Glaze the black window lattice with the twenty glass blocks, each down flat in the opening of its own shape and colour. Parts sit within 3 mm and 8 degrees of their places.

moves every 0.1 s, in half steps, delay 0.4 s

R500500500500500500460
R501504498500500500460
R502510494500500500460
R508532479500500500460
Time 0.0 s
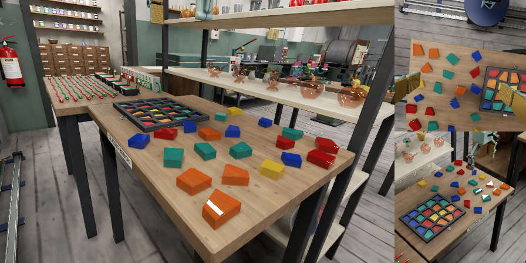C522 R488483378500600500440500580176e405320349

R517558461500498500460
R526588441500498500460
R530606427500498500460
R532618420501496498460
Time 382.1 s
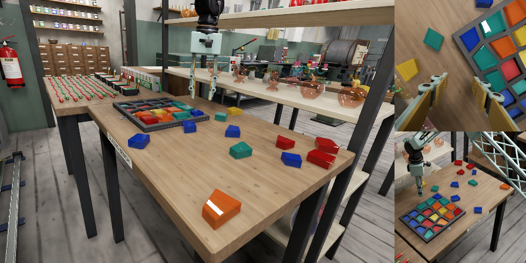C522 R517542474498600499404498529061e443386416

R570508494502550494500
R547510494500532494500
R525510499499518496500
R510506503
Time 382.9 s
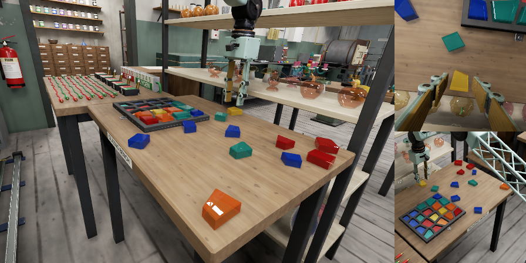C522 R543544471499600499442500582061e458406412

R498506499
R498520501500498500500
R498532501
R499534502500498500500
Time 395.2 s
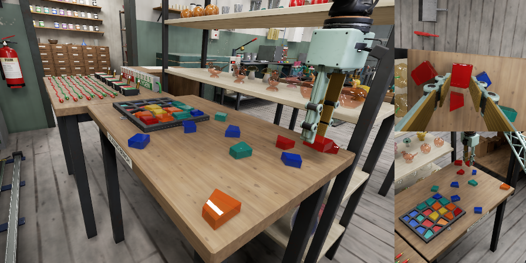C522 R578541381501600500412501453046e478397358

R413500568501570504500
R414498566501570504500
R416498566501568502500
R416498565501568502500
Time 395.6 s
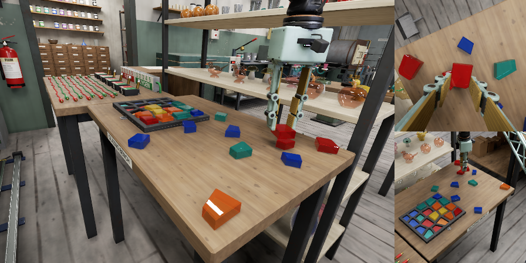C522 R560541395502600500400502503046e469384367

R416498565501568504500
R416500565501568504500
R418500565501568504500
R416498566501568502500
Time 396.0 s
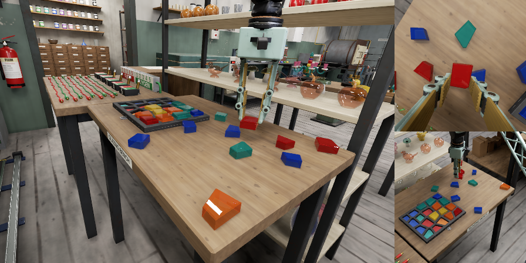C522 R541541410502600500415502552046e460376377

R416498566501566502500
R416500566501566502500
R418500565501568502500
R416500565501568502500
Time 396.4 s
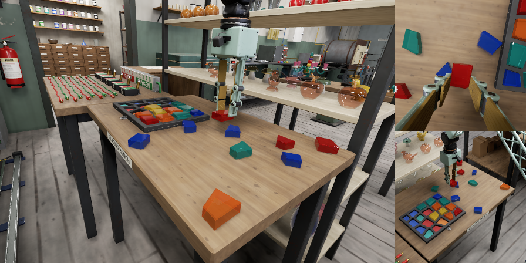C522 R523541424501600500452501588046e451370387

R418498565501568502500
R416498566501568504500
R416500566501568504500
R418502565501566502500
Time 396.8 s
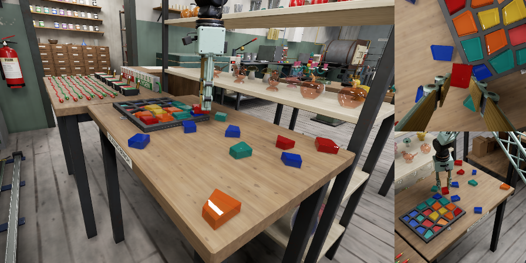C522 R503541440502600500507500600046e441366397

R421504564501566502500
R424510558501562502500
R438518547501550502500
R456522534501536502500
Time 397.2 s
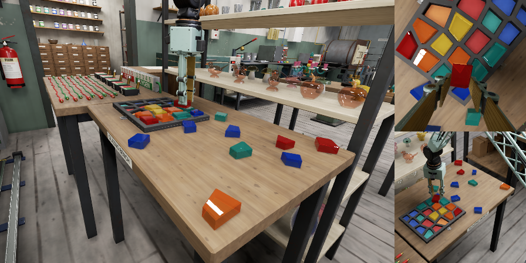C522 R485541454501600499555500584046e431363407

R476520520503520503500
R490516508501510502500
R498508501502504501500
hold
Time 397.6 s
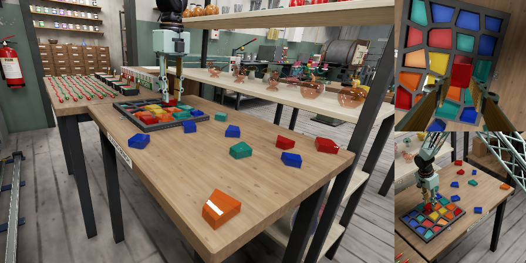C522 R473545464501600499579500561046e424365415

hold
hold
R500508500
R501518498
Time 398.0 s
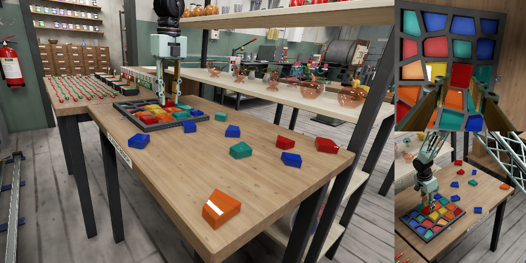C522 R473547465500600500581500558046e425366417

R501520498
R500514500
R500506500
R500502500
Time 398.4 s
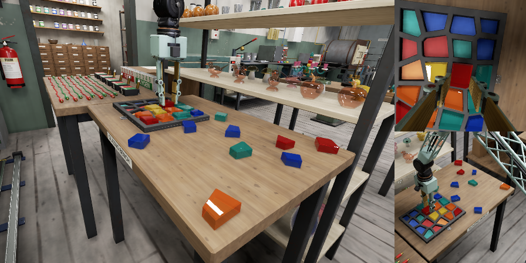C522 R473549465500600500581500558046e425367417

hold
hold
R500502500500500500510
R500502500500500500504
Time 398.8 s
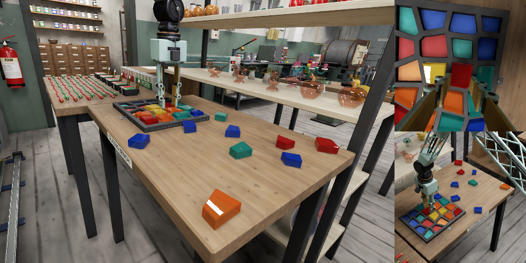C522 R473551465500600500581500559046e426368418

R500494500
R500476500
R502466499
R510466494500498500500
R529474485500496500525
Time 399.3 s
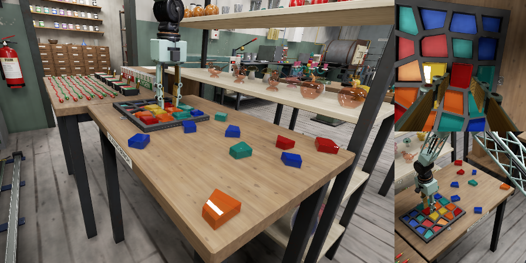C522 R473550465500600500581500559051e426368418

R555482471500492500500
R584490456500490500500
R608498446498486499500
R620500439498484499500
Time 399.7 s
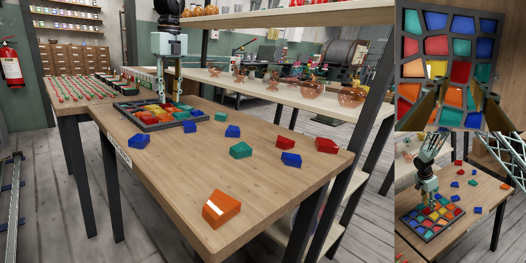C522 R477543462501600500580499560052e425364414

R625502436499484498500
R623500434499484498500
R623500436499484496500
R625502436499486496500
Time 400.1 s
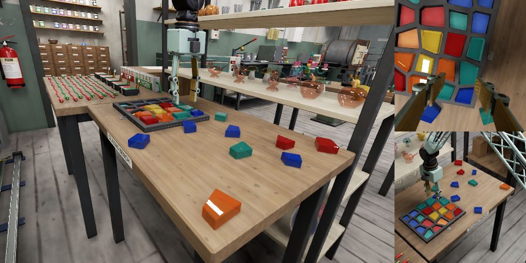C522 R497542452500600499574500567076e437368405

R625502436499486496500
R625500436498484493500
R624500438498484493500
R622500438500484494500
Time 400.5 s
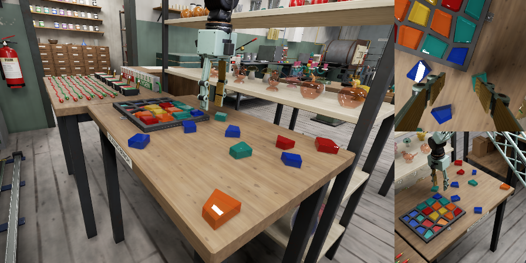C522 R523542438500600499565501576076e451376395

R625502436500484494500
R625502436500484494500
R627502437498484493500
R625502436498486493500
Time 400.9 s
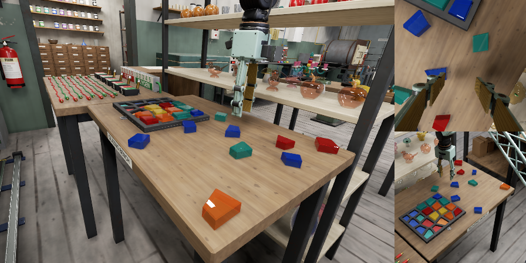C522 R550542424500600499556501583076e463387385

R624502438500486494500
R617504442500486494500
R603508449500486494500
R588508459500490492500
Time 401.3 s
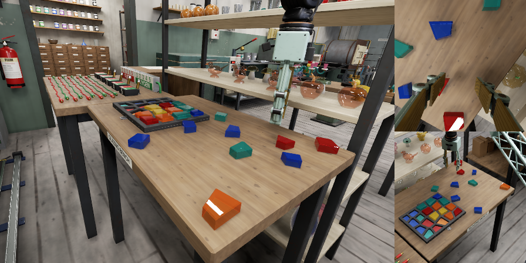C522 R579542407501600498544501590076e476404375

R570510469500492492500
R552510477500494494500
R532510490499496496500
R515508498
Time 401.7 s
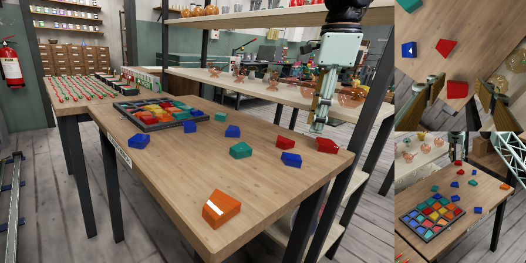C522 R600542396503600499536500593076e486427367

R506506502
hold
hold
hold
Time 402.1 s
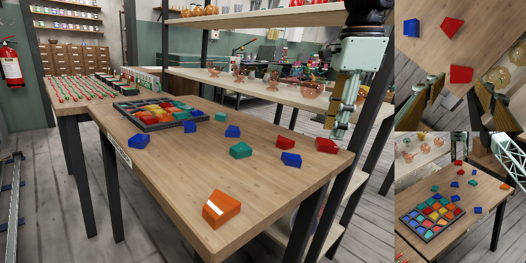C522 R605544394504600499534500594076e489440365

hold
R499516502
R499532502
R499538502
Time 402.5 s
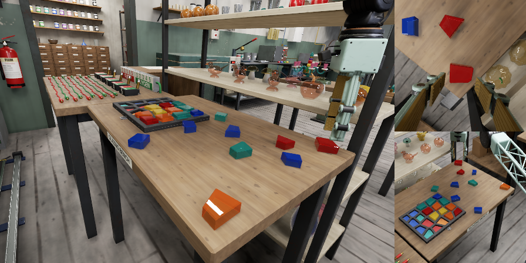C522 R605544394505600499534500594076e489439365

R500530500500500500495
R500520500
R502514501
hold
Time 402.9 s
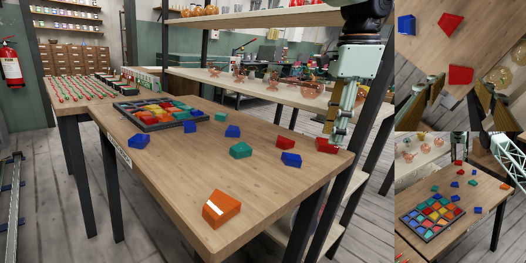C522 R605550394505600498534500594076e489442366

hold
R500500500500500500485
hold
hold
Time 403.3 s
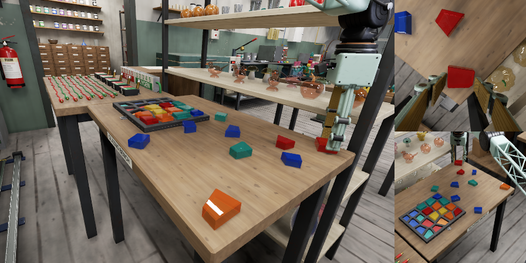C522 R605553394505600498534500594071e490445366

hold
hold
R500500500500500500490
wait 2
R500480500
R498458499500498500500
R493444502500496500500
R483452508500492500500
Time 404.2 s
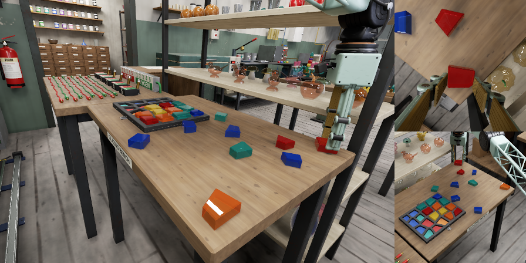C522 R605552394505600498534500594063e490445366

R462466519500484500500
R441476526500474500500
R425486534498464501500
R411492540498458501500
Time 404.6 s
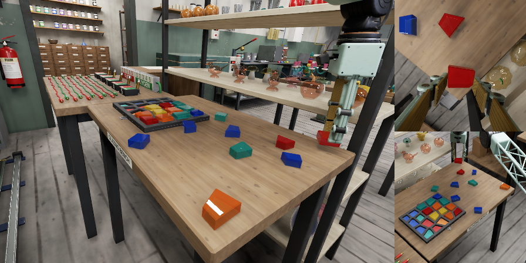C522 R605544394505600499532500595063e488434366

R399496545499454504500
R387496550499448504500
R382498555498444506500
R377498558498442506500
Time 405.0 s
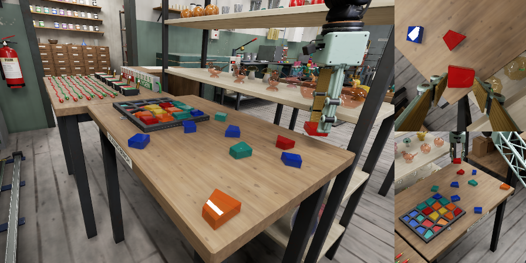C522 R589541402507600500506500600063e480409370

R375498556498442506500
R375500556498442506500
R375498557500442506500
R377498558498442508500
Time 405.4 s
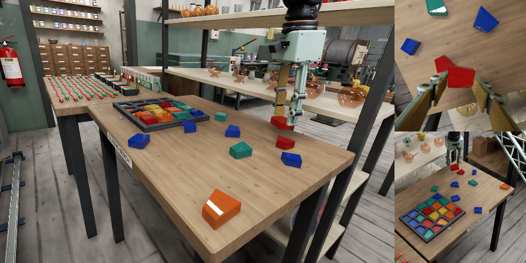C522 R567540412508600501470501595063e467388377

R377500558498442508500
R376500560498442506500
R377500558501440504500
R375500557498440506500
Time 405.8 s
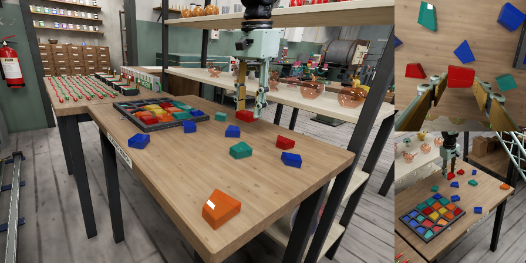C522 R537540426506600504428502570063e455375385

R377500558498442506500
R377500558498442506500
R377498558500442506500
R377500558501442504500
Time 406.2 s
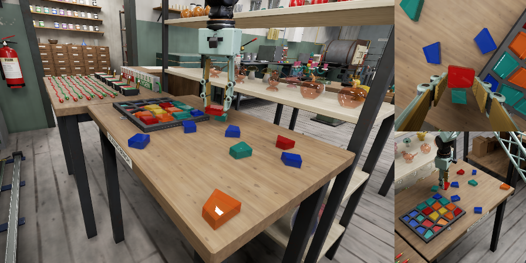C522 R514540437505600505407503537063e443366394

R377502558499442504500
R376500560499442504500
R381502559498442506500
R388506553500446506500
